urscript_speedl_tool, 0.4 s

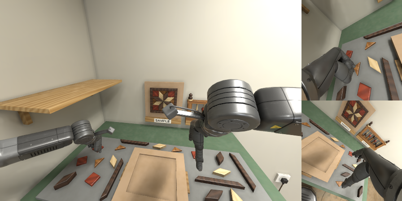R 139 273 287, 0 100 0, 18 0 98, 96, tips 15 -12 123, 21 106 124, 4 106 125, -13 107 122, -28 104 102. L -278 452 476, 0 100 0, 25 0 -97, 0, tips 21 -44 80, 17 -47 124, 6 -43 74, -10 -40 66, -22 -38 60. Base. Head 10 16. Camera 565, 0 34 94, 100 1 0

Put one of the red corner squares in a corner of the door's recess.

speedl(in_tool([0.006, 0.008, 0.003, 0.01, 0.00, 0.00]), a=5) # right
rq_move(0) # right
set_thumb([0.000, 0.000, 0.000]) # right
set_index([0.000, 0.000, 0.000]) # right
set_middle([0.000, 0.000, 0.000]) # right
set_ring([0.000, 0.000, 0.000]) # right
set_little([0.000, 0.000, 0.000]) # right
speedl(in_tool([-0.002, -0.008, 0.006, -0.01, 0.00, 0.00]), a=5) # left
rq_move(255) # left
set_thumb([0.000, 0.000, 0.000]) # left
set_index([0.000, 0.000, 0.000]) # left
set_middle([0.000, 0.000, 0.000]) # left
set_ring([0.000, 0.000, 0.000]) # left
set_little([0.000, 0.000, 0.000]) # left
set_base([0.002, 0.001, 0.001])
set_head([0.00, 0.00])
